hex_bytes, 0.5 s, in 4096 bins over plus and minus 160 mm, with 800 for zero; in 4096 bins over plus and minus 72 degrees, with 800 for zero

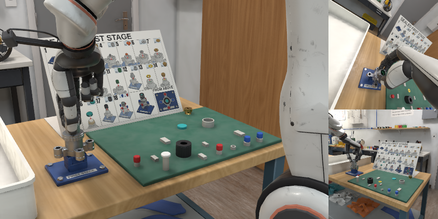R -207 283 745, -1 100 0, -28 -1 96, 23, tips 22 45 176, 34 88 177, 9 90 177, -14 58 84, -30 57 76. Base. Camera 406, 0 32 95, 100 0 0

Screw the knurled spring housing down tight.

80580B805802800B87F1E7FE80C80180080080080280C8027FF81C7DF7F58157DD800800800
